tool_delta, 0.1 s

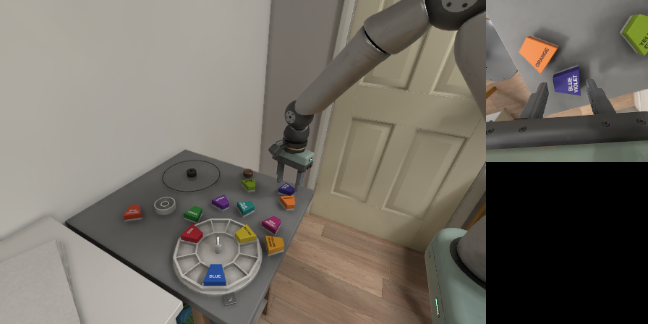R 155 439 622, 0 100 0, -74 0 67, 54. Base. Camera 1302, 1 51 86, 100 -3 0

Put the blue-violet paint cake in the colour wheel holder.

R500500514 B500500500
